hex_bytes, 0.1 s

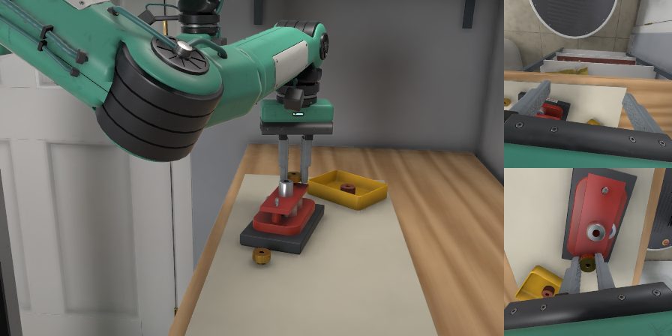R 71 296 864, 0 100 0, -100 0 -5, 22. L -89 201 974, 0 100 0, 23 0 97, 110. Camera 382, 0 31 95, 100 -1 0

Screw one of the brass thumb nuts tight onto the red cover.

8007FF8007E77FB80CB1F800800800800800800000
